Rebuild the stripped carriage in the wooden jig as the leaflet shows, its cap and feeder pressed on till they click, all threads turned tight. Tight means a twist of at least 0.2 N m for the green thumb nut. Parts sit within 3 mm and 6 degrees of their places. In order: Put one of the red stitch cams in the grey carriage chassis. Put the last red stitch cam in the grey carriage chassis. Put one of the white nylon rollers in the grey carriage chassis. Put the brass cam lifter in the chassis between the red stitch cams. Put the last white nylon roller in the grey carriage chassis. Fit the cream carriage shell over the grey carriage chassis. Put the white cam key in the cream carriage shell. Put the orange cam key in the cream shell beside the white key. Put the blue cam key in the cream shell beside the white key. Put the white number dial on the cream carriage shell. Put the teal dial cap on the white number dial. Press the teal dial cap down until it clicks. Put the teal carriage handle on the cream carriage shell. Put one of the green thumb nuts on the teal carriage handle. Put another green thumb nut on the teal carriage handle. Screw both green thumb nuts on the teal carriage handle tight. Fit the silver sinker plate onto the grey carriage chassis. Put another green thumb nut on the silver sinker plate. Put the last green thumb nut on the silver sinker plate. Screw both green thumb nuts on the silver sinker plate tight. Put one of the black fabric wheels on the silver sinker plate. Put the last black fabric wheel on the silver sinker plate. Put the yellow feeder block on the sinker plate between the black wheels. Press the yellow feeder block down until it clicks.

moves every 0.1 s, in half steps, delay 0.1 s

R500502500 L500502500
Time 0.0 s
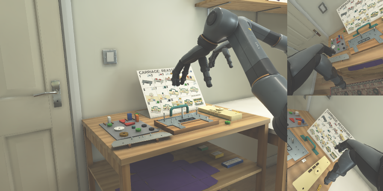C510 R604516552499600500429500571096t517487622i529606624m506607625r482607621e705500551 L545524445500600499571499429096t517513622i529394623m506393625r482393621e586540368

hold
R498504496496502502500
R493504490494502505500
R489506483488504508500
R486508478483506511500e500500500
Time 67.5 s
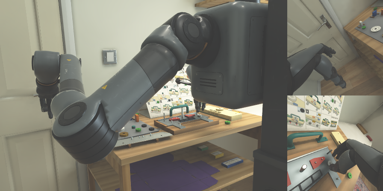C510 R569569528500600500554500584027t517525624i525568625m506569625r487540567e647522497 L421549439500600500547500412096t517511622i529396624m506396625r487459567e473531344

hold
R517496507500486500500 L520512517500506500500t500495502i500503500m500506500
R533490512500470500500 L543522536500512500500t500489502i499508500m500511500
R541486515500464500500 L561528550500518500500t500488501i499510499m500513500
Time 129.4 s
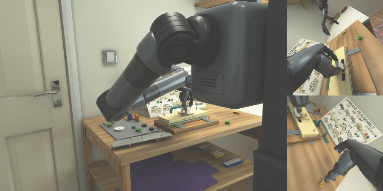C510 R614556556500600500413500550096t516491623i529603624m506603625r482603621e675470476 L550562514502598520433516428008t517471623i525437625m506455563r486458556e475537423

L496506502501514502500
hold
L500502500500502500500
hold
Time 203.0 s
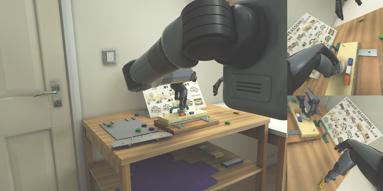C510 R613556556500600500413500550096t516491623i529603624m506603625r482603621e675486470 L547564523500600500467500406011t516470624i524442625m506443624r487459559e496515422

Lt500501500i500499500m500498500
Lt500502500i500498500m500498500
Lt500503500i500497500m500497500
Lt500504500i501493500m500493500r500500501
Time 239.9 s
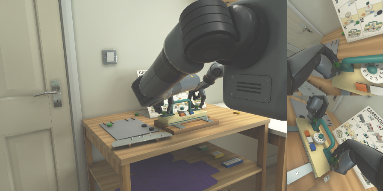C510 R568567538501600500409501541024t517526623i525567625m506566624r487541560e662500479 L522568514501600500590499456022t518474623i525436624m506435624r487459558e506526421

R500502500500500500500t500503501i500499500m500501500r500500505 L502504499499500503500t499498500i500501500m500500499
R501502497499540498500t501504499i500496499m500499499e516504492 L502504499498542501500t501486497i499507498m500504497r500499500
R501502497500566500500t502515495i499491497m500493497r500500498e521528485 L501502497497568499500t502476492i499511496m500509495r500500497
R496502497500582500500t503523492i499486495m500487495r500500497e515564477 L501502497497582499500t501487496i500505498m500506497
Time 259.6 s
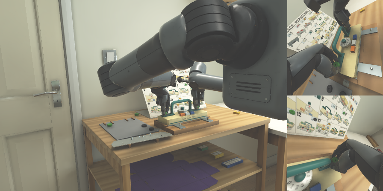C510 R568567538500600500530500595018t516530623i525563624m506566624r487542557e637540467 L523567513500600500467500406018t518470623i525435624m506435624r486458556e480516408

R502502499498404501500i500501500 L503502501500406500500
R504502498498394501500 L504502503503396501500
R501504497498390501500t499502499i500499500m500499500 L502504504503392501500t500499499m500500499
R499504498499390503500m500498500 L500504504502392499500e570512550
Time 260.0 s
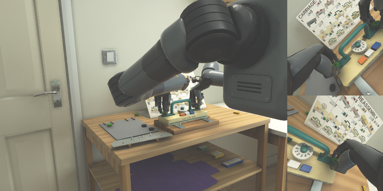C510 R568567538501600499461501592022t517528623i525565624m506568624r487541558e651537466 L523567513500600500536500407021t518472623i525434624m506434624r486458556e487523410

R500502500499390503500 L499502503500394500500
R501500502499392503500 L499502503501392502500t500497499
R501500502500414504500t500499501i500497501m500495500r500499509 L501502502501414502500t499501501i500502501m500503501r500502511
R498500501500452504500t501503500i500499500m500498499 L501502502499454503500t500502501
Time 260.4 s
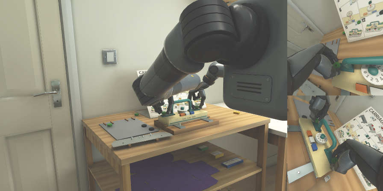C510 R568567537501600500407501537021t517528623i525564624m506566625r487541558e658527470 L523567513501600501592499460022t517473623i525434624m506434624r487458557e504526420

R497502499498504501500t502516496i500494498m500494497r500500504 L500504500498508501500i500503501m500504501
R497502499500558500500t502527490i499489495m500490495r500500497 L501502497498562501500t500495499i500501499m500501499r500500502e437500474
R496500497502592499500t502522492i499491497m500492497r500500497 L503502496498594501500t501487497i500504498m500504497r500500497
R496500497503604501500t503524492i499490497m500491497r500500497 L503504496497606499500t501483496i500506498m500506497
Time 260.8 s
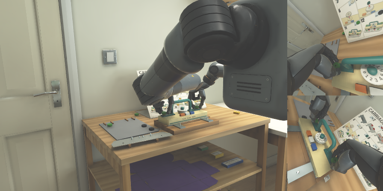C510 R569567538501600499410501544017t516530623i525563624m506564623r487540564e658526471 L523567514500600500588500452021t517474624i525437625m506436625r487460567e504526420

R496500500503608501500t504525490i499488496m500489495r500500497 L501502497497608499500t501484495i499508497m500508497r500500497e416484449
R496500502503610501500t505527489i499487495m500488495 L501502497499608498500t501482494i499510497m500509497r500500497
R496500502502608499500r500500497 L501502497499608498500t502479493i499512496m500510496r500500497
R498498501502606499500 L499500498499606498500t502477492i499513496m500512495r500500497
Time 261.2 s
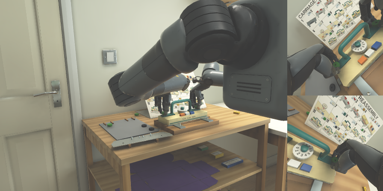C510 R568567538500600499479501598017t516531623i525563624m506564624r487540560e652535467 L523567513499600499518499402017t517470623i525436624m506437624r487460562e487523410

R498498501502588499500t503516495i499492498m500493498 L499500498499590498500t501486496i499508498m500507497r500500499
R500498500502550499500t500503500i500498500m500499500r500500501 L500500500501550497500t500498500i500501500m500501500r500500501
R500498500502502499500t500499500i500501500m500501500r500500502 L500500500502502499500t500501500i500499500m500499500r500500502
R499500498499450498500t500499500i500501500 L502502499500452500500m500499500e504510500
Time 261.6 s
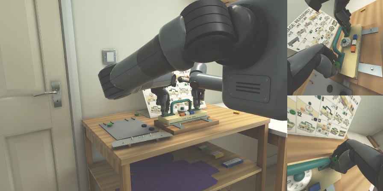C510 R568567538499600500529500596019t515529623i525564624m506565624r487540559e638540467 L523567513500600500468500405019t518471623i525436624m506436624r487460561e481517408

R501502497497416499500m500501499 L503502501500416500500
R501502497498400501500e582470499 L503502501502400499500
R501502497498394501500 L501502502502394499500
R501502497499392503500t500501499 L499502503502392499500
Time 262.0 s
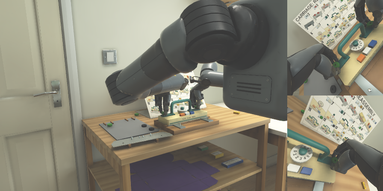C510 R568567538501600500468501595022t516528623i525566624m506567624r487540560e650536467 L523567513501600500529499404021t517472623i525435624m506434624r487460562e485522409

R501504497499392503500m500499500 L497502504501392502500e579508554
R500502500499394503500 L499502503501394502500m500502499
R501500502499402503500t501498501i500498500m500502501r500500506 L499502503501402502500t500501500i500499500m500502500r500500505
R499500503499436503500t501497501i500496500 L500502500501436502500t501495499i500501500r500500504
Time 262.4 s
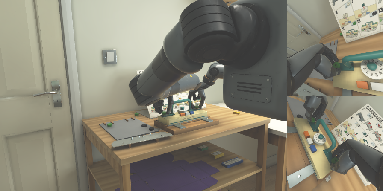C510 R568567537501600500410501544022t516528623i525565624m506567624r487540561e659527470 L523568513501600500588499453021t517473623i525435624m506435624r487460562e502526419

R498500501498478501500t501503500i500499500m500499500 L500502500499480503500t502483496i499507499m500507498r500500501
R499502498497534499500t501516496i500494498m500492498r500501499 L500502500498536501500t503474491i499512496m500511495r500500497e462496488
R499502498500580500500t502522493i499492497m500489496r500500497 L499502498498580501500t503477492i499510497
R496502497500602500500t502516495i499493497m500494497r500500497 L499502498498602501500t503475491i499510497m500512495r500500497
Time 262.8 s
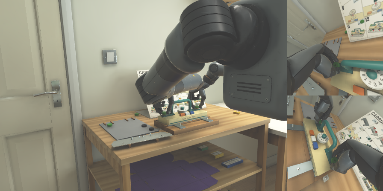C510 R569567538501600499410501544018t516530623i525564624m506565624r487541565e658524472 L523568513500600500588500452017t517470623i525437624m506437624r487460564e506525422

R496502500501608502500t503517495i499491497m500493497r500500497 L499502498497608499500t503473489i499512496m500513494r500500497e413488448
R496502500503610501500t503519493i499489496m500491496r500500497e453548488 L499502498497610499500
R496500502502608499500t504523492i499488496m500490496r500500497 L499502498499610498500r500500497
R498500501502608499500t504525490i499486495m500488495r500500497 L499500498499608498500t502474490
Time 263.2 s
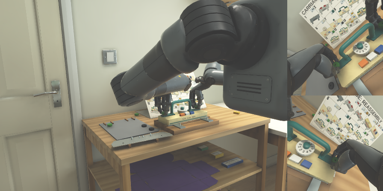C510 R568567538499600499469501595017t516531622i525564624m506565623r487540561e655533468 L523567513499600499528499404016t517469623i525437624m506437624r487460560e489524411

R499500503504604498500t504521492i499488496m500490496 L499500498500602500500t502478492i499510496m500511495
R500498500501570497500t501509498i500495499m500496499r500500501 L497500499502570499500t501491498i500504499m500505499r500500501
R500498500501528497500t500499500i500501500m500501500 Lt500501500i500500501m500499500
R500500500500476500500 L500500500499478498500i500499500
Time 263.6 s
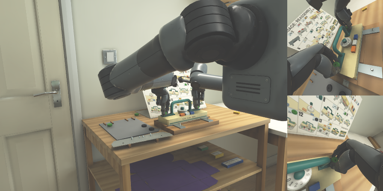C510 R568567538499600499528501596018t516530623i525564624m506565624r487540560e639539468 L523567513500600500468500405018t518470623i525436624m506436624r487460559e481517408

R502500499500430500500e564482501 L503502501500432500500t499501500i500499500m500498500e513516503
R501502497500406500500 L503502501500406500500
R501502497498396501500 L504502503502396499500
R501504497498392501500 L501504502503394501500m500501499
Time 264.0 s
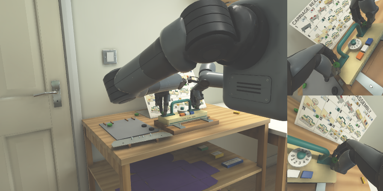C510 R568567538500600500478500597021t516529623i525565624m506566623r487541560e649536468 L523567513501600499519499402022t517472623i525434625m506434624r487460560e484521409

R499504498498390501500t499502500 L499502503503392501500e570512550
R500502500498394501500 L499502503501394502500t501499499
R501500502499396503500 L499502503501396502500
R501500502499418503500t500498501i500498501m500502501r500500506 L499502503501418502500t500501500i500504500m500503501r500500507
